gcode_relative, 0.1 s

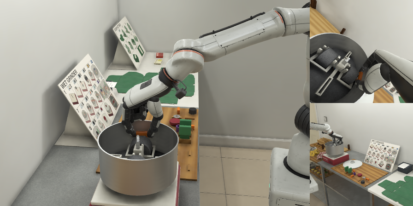R 598 267 992, 3 -14 -99, 98 21 0, 15, tips 19 41 176, 22 92 178, 10 64 89, -15 61 79, -31 59 72. Base. Camera 266 1207 1541, 27 -87 -41, -95 -30 1

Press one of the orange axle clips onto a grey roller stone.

G91 G1 X0.0 Y0.0 Z0.0 A0.0 B0.0 C0.0 S0.4
